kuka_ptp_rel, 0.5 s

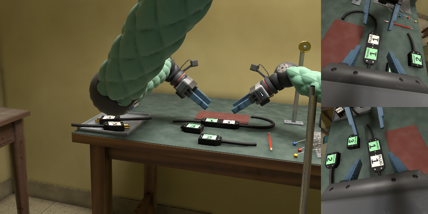R joints 38 1 -41 71 64 -65 127, 849 232 879, 7 78 -62, 100 -9 0, 74. L joints 35 34 -24 68 93 -90 93, 855 342 884, -6 -79 -61, -100 8 0, 73. Torso joints 825. Camera -366 298 1174, 95 17 -25, 18 -98 2

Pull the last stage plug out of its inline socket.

L: PTP_REL {A1 0.32, A2 -0.20, A3 -0.95, A4 -0.25, A5 0.30, A6 0.47, A7 0.07}
